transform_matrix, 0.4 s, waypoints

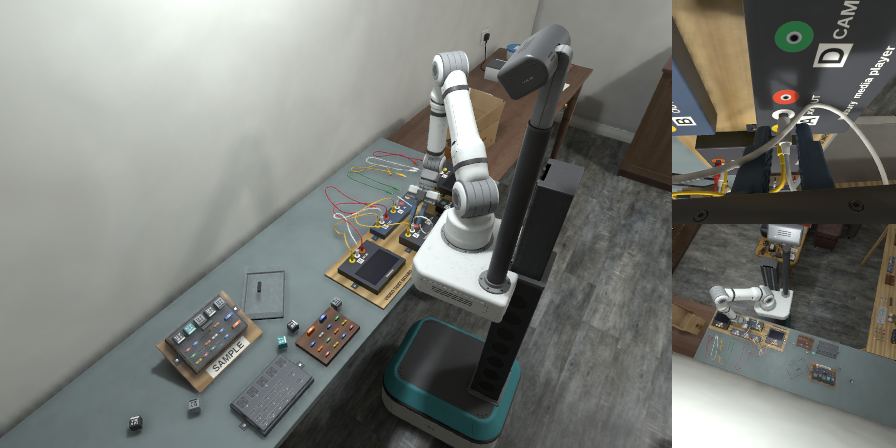R 279 -109 88, -1 64 -77, -100 -1 1, 18. Base. Camera -178 1125 1279, 40 -61 -68, -85 -52 -4
matrix: 0.004 -1.000 -0.012 0.279 -0.766 -0.011 0.643 -0.109 -0.643 0.007 -0.766 0.088; gripper: 0.018
base: 0.000 0.000 0.000

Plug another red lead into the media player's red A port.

matrix: 0.080 -0.997 0.021 0.296 -0.817 -0.053 0.574 -0.135 -0.571 -0.063 -0.819 0.150
